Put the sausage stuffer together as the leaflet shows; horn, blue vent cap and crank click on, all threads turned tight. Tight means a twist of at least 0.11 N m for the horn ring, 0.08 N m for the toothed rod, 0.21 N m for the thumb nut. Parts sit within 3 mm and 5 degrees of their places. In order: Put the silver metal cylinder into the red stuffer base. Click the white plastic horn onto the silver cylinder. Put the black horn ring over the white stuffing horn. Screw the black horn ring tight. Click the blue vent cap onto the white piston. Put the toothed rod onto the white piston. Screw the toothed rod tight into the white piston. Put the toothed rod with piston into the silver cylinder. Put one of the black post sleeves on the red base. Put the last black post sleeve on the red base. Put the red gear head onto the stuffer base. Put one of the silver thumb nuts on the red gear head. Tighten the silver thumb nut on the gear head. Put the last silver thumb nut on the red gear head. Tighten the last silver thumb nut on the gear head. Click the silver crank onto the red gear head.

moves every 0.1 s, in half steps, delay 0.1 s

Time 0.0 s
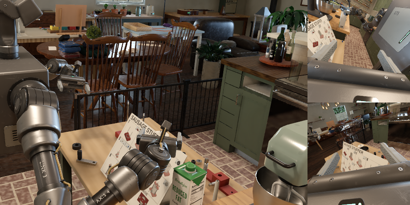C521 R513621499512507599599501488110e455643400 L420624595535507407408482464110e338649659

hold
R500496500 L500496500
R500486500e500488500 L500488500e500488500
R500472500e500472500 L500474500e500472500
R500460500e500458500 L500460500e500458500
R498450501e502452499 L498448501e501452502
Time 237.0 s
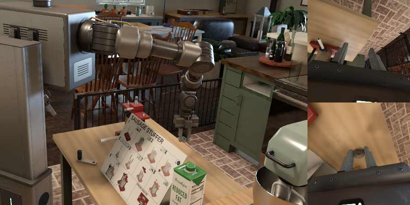C521 R544683612501600500595499533028e550570569 L381671638540587530440500580056e298607658

R418442528501424502500
R420444525498426501500
R418442526498424501500
R420442525498424501500
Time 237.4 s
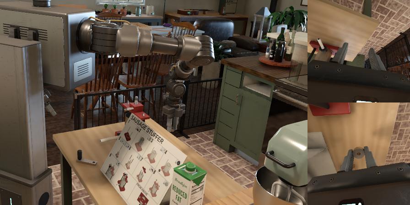C521 R529672617501600500567499574028e549563575 L381671638540587530440500580056e298607658

R418442526500424500500
R418442526500424500500e473458560
R420444525500424500500
R420444527498424501500
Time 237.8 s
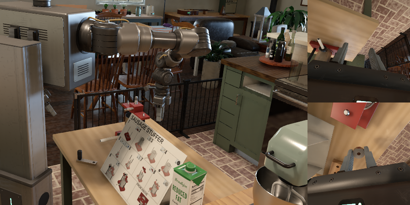C521 R513661622501600501522499598028e544555585 L381671638540587530440500580056e298607658

R424450524498428501500
R428460523498432501500
R446484516500450500500
R470512511500472500500
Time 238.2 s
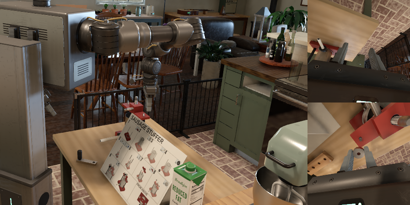C521 R499652627501600500475500597028e538550596 L381671638540587530440500580056e298607658

R492526502
hold
R502506499
R500500500
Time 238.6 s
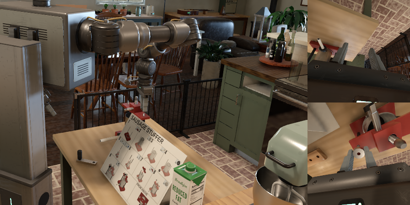C521 R497655628501600500468500595028e537552597 L381671638540587530440500580056e298607658

hold
hold
R500504500
R500508500
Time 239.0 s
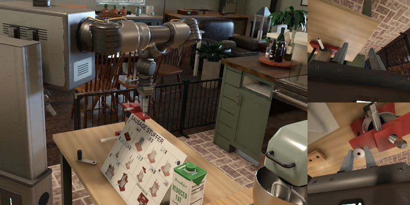C521 R497655628501600500468500595028e537553597 L381671638540587530440500580056e298607658

R499512498501500502500
R499512498
R500510500
R500510500
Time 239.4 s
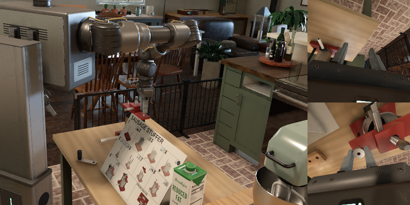C521 R497658627500600500468500595028e537554597 L381671638540587530440500580056e298607658

R500510500
R500512500
R500512500
R500512500
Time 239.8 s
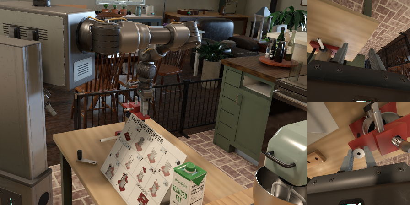C521 R497660627500600500468500595028e537556597 L381671638540587530440500580056e298607658

R500510500
R498510501
R498512501
R498514501
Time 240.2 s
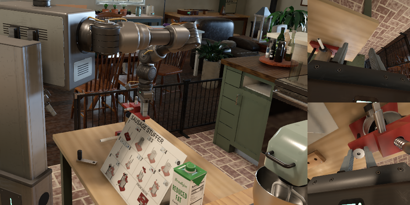C521 R497661627500600500468500595028e537557597 L381671637540587530440500580056e298606658

R500500500
hold
hold
hold
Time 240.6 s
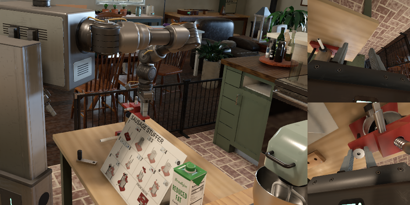C521 R497661627500600500468500595028e537557597 L381671638540587530440500580056e298607658

hold
hold
R498500501498524501500
R498500501500550500500
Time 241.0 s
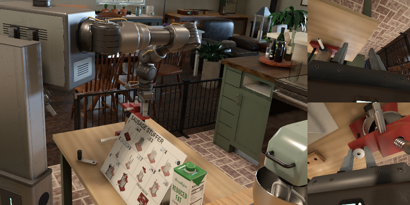C521 R497661627500600500468500595028e537557597 L381671638540587530440500580056e298607658

R498500501500584500500
R498500501500608500500
R498500501500622500500
R498500501500626500500e503512495
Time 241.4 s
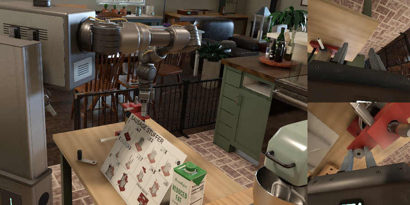C521 R497661628500600500525500597028e538560596 L381671638540587530440500580056e298607658

R498500501500628500500
R498500501500626500500
R498500501500626500500
R498500501500626500500e499512498
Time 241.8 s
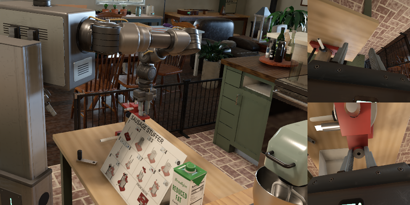C521 R497661628500600500589500546028e538563595 L381671638540587530440500580056e298606658

R498500501500626500500
R498500501498628501500
R498500501498628501500
R498500501500626500500
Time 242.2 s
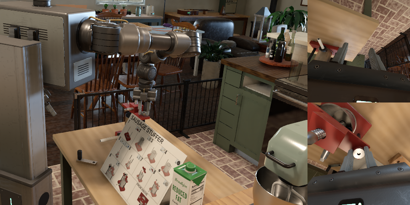C521 R497661628500600499593500464028e539565593 L381671638540587530440500580056e298606658

R498500501500626500500e501510496
R498500501500628500500
R498500501500626500500e498504501
R498500501498626501500e497494505
